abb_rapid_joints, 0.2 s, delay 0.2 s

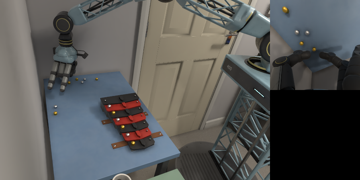R joints 29 69 31 58 -34 60 -72, 912 -227 37, 1 0 -100, 29 96 0, 24, tips 0 -25 158, 30 125 157, 0 23 160, -30 123 159. Torso joints 524. Camera 743 665 555, -17 -83 -54, -99 13 11
MoveAbsJ [29.1,69.1,31.5,58.1,-34.0,60.4,-71.9], vmax, fine, tool0;
g_MoveTo 24.1;
Set_thumb [0.0,-24.6,158.1];
Set_index [30.3,124.7,157.0];
Set_middle [0.0,22.8,160.2];
Set_ring [-30.3,122.7,158.9];
Set_torso [524.4];

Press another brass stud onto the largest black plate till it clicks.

MoveAbsJ [28.7,70.7,31.0,57.1,-34.0,60.2,-72.2], vmax, fine, tool0;
g_MoveTo 17.0;
Set_thumb [0.0,-21.2,156.0];
Set_index [30.3,122.9,158.7];
Set_middle [0.0,16.5,157.4];
Set_ring [-30.3,122.6,158.8];
